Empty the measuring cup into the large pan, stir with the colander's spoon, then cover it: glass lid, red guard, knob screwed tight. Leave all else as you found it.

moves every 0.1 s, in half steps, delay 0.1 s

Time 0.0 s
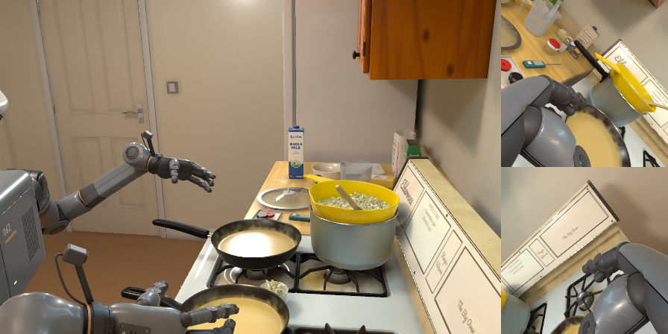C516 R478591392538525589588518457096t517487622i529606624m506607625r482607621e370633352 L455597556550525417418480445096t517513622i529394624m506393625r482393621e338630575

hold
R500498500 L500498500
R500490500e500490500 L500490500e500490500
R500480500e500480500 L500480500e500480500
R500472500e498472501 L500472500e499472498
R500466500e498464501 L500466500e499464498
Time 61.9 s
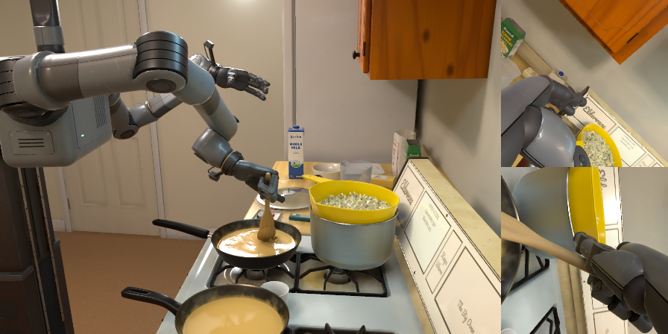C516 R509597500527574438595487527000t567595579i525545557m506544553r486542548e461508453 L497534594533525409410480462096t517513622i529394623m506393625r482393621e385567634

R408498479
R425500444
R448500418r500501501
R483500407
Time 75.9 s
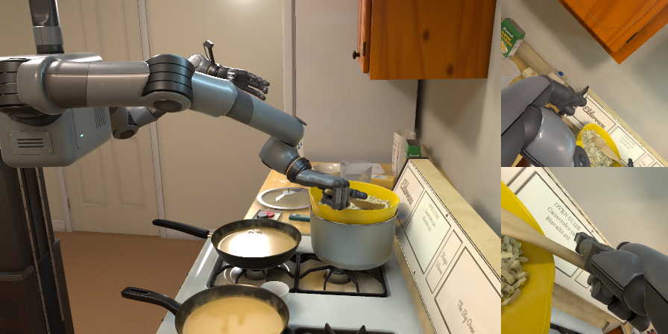C516 R550599483525589462580459456000t566595579i525545557m506543554r486542550e463518460 L497534593533525409410480462096t517513622i529394623m506393625r482393621e385567634

R504520507502500496500
R501514504500500497500r500502498
R501510502
hold
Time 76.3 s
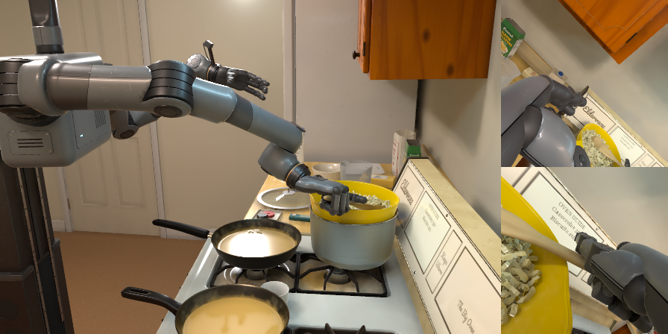C516 R551602484528589465579458455000t566596579i525545557m506544553r486542547e463521461 L496534593533525409410480462096t517513622i529394623m506393625r482393621e385567634

hold
hold
hold
hold
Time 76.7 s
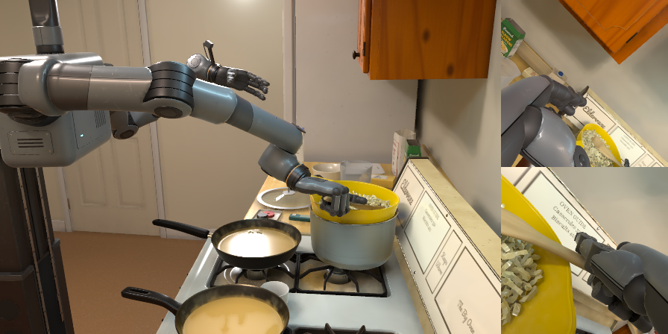C516 R551602484528589465579458455000t566596579i525545557m506544553r486542548e463522461 L497534593533525409410480462096t517513622i529394623m506393625r482393621e385567634

hold
hold
hold
hold
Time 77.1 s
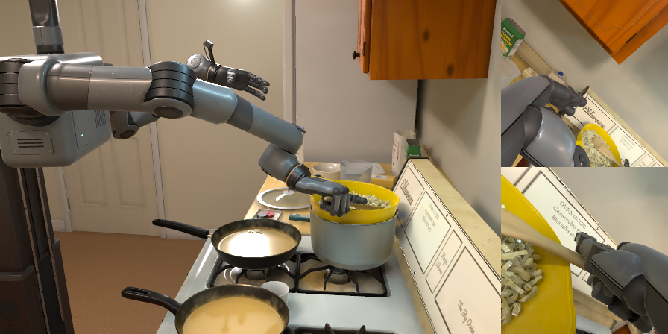C516 R551602484527589465579458455000t566596579i525545557m506544553r486542548e463522461 L497534593533525409410480462096t517513622i529394623m506393625r482393621e385567634

hold
hold
hold
hold
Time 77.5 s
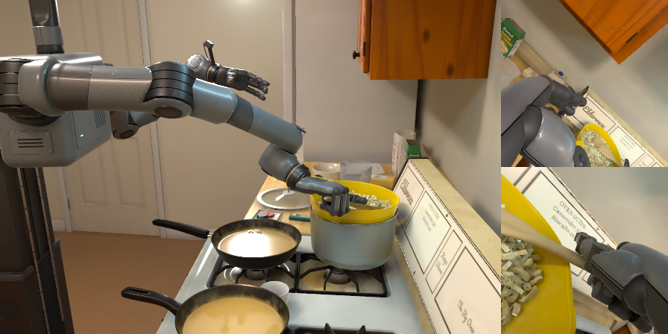C516 R551602484527589464579458455000t566596579i525545557m506544553r486542548e463522461 L497534593533525409410480462096t517513622i529394623m506393625r482393621e385567634

hold
hold
hold
hold
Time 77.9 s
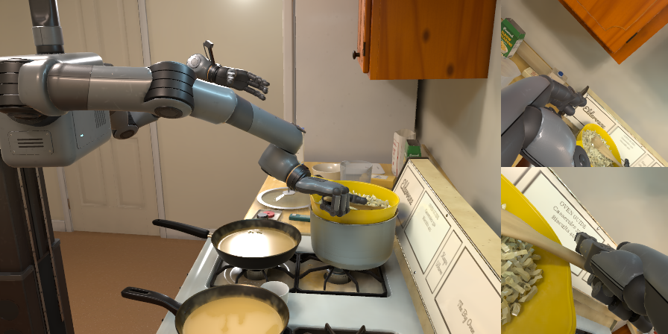C516 R551602484527589464579458455000t566596579i525545557m506544553r486542548e463522461 L497534593533525409410480462096t517513622i529394623m506393625r482393621e385567634

Rm500502500r500501499
hold
hold
hold
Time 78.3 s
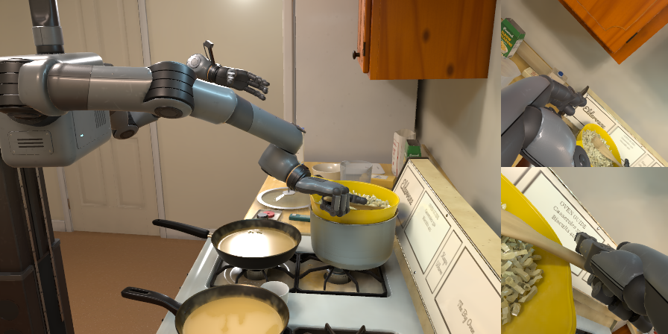C516 R551602484527589464579458455000t566596579i525545557m506543553r486542548e463522461 L497534593533525409410480462096t517513622i529394623m506393625r482393621e385567634

hold
hold
hold
hold
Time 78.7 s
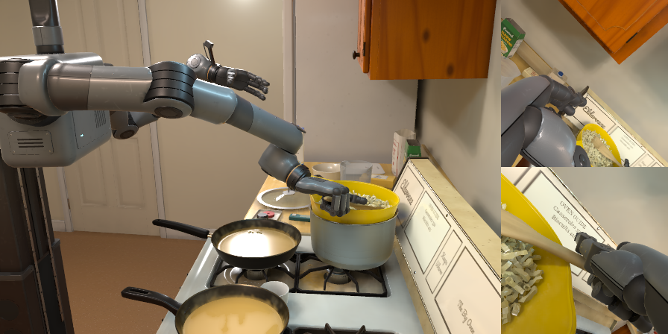C516 R551602484527589464579458455000t566596579i525545557m506543553r486542548e463522462 L497534593533525409410480462096t517513622i529394623m506393625r482393621e385567634

hold
hold
hold
hold
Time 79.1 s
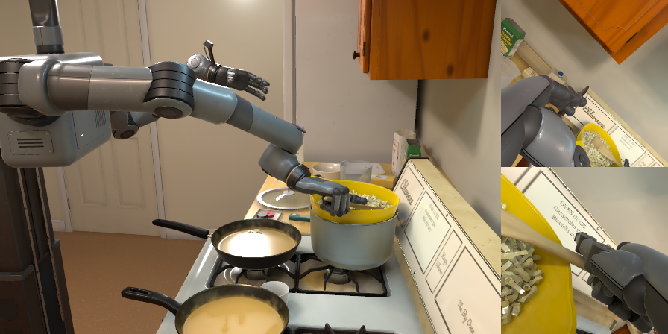C516 R551602484527589464579458455000t566596579i525545557m506543553r486542548e463522462 L497534593533525409410480462096t517513622i529394623m506393625r482393621e385567634

hold
hold
hold
hold
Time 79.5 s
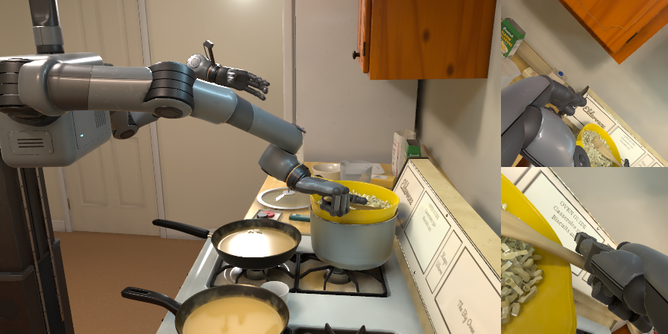C516 R551602484527589464579458455000t566596579i525545557m506543553r486542548e463522462 L497534593533525409410480462096t517513622i529394623m506393625r482393621e385567634

hold
hold
hold
hold
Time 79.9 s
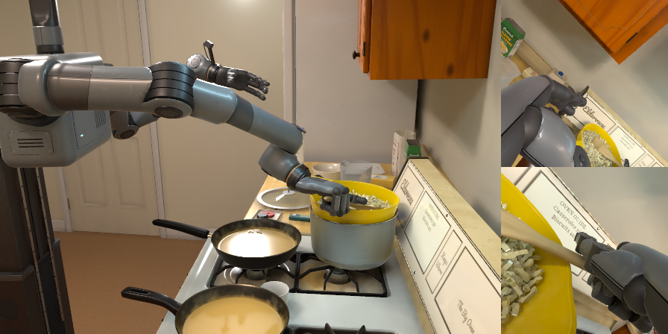C516 R551602484527589464579458455000t566596579i525545557m506543553r486542548e463522462 L497534593533525409410480462096t517513622i529394623m506393625r482393621e385567634

hold
hold
hold
hold
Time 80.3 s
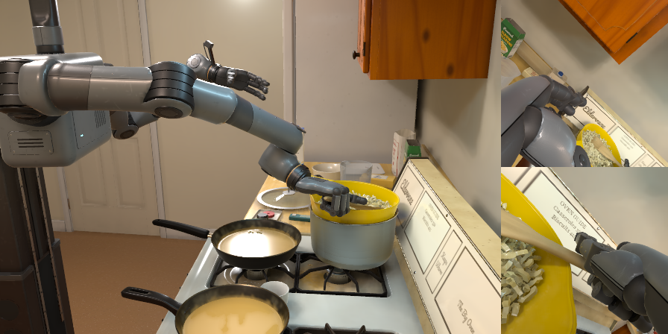C516 R551602484527589464579458455000t566596579i525545557m506543553r486542548e463522462 L497534593533525409410480462096t517513622i529394623m506393625r482393621e385567634

hold
hold
hold
hold
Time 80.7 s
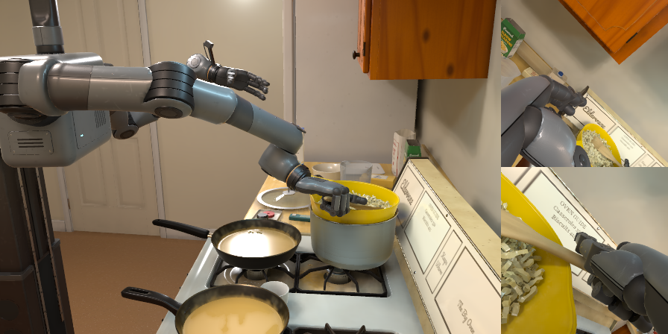C516 R551602484527589464579458455000t566596579i525545557m506543553r486542548e463522462 L497534593533525409410480462096t517513622i529394623m506393625r482393621e385567634

hold
hold
hold
hold
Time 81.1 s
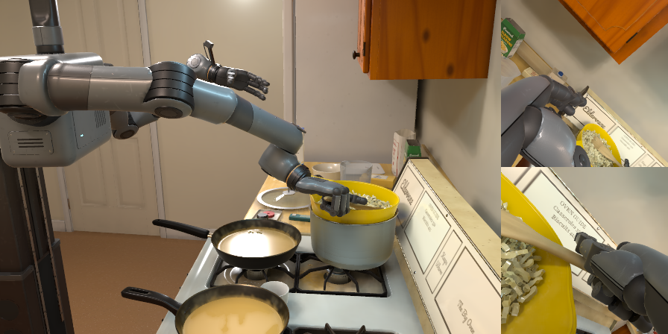C516 R551602484527589464579458455000t566596579i525545557m506543553r486542548e463522462 L497534593533525409410480462096t517513622i529394623m506393625r482393621e385567634

hold
hold
Ri500500502m500500502r500499502
Ri500502522m500500524r501498523
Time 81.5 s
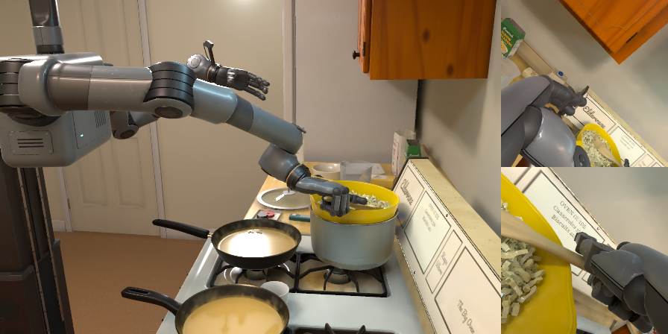C516 R551602484527589464579458455000t566596579i525545557m506543553r486542548e463522462 L497534593533525409410480462096t517513622i529394623m506393625r482393621e385567634

Ri501522542m500519548r500513546
Ri502534542m500542552r498535552
Rm500541534
Rm500526512r498523512
